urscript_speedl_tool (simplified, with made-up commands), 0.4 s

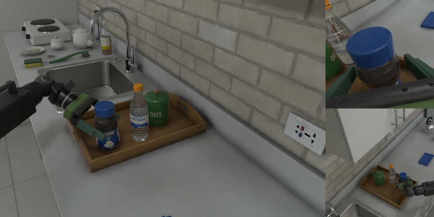R -176 541 783, 85 47 -24, -27 0 -96, 110. Camera 636, 1 51 86, 100 -1 0

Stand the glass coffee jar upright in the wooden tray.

speedl(in_tool([0.049, -0.004, -0.081, -0.01, 0.36, -0.02]), a=5)
rq_move(0)
